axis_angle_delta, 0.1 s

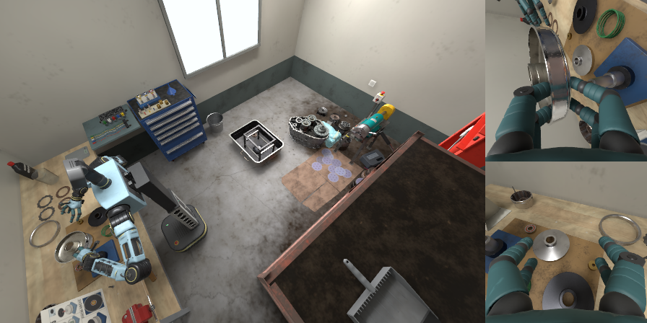R 478 -212 1121, 78 32 -54, 37 -93 0, 95, tips 18 -56 131, 19 55 131, -19 55 131, -19 -55 131. L 422 127 1168, 46 -74 -50, -30 40 -86, 0, tips 19 9 126, 19 -5 126, -19 -6 126, -19 7 126. Base. Camera -333 872 2365, -30 -45 -84, -79 61 -5

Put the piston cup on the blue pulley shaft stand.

right position: -0.3 0.0 0.1; rotation: 0.19 -0.98 0.03 0.2; gripper: 9.5; thumb: 0.0 0.1 0.0; index: 0.0 0.0 0.0; middle: 0.0 0.0 0.0; ring: 0.0 0.0 0.0
left position: -0.3 -0.1 0.3; rotation: -0.73 -0.69 -0.04 1.3; thumb: 0.0 -2.6 -2.0; index: 0.1 2.6 -1.6; middle: 0.1 2.8 -1.8; ring: 0.0 -3.8 -4.5
base: 3.2 0.9 0.5
